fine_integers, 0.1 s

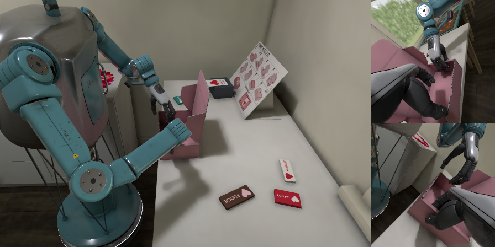R 418 -114 802, 0 5 -100, -3 100 5, 3, tips 16 39 124, 22 56 125, 4 57 125. L 379 22 874, 0 0 -100, -74 67 -1, 66, tips 15 -6 124, 21 -87 125, 4 -88 125. Base. Camera 418 -768 1446, 6 79 -61, 100 -6 2
41777,-11361,80237,437,-31365,-861,304,1572,3855,12376,2176,5622,12490,424,5695,12465,37936,2247,87383,-12657,28732,-96,6591,1507,-625,12438,2079,-8667,12535,374,-8765,12511,0,0,0

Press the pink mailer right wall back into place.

44012,-8983,80340,-36,-31409,-833,0,2042,7453,10370,1915,3190,11213,479,4415,11798,37557,3061,87792,-13551,28345,-50,6618,1502,-594,12437,2072,-8661,12535,379,-8712,12519,20,3,0
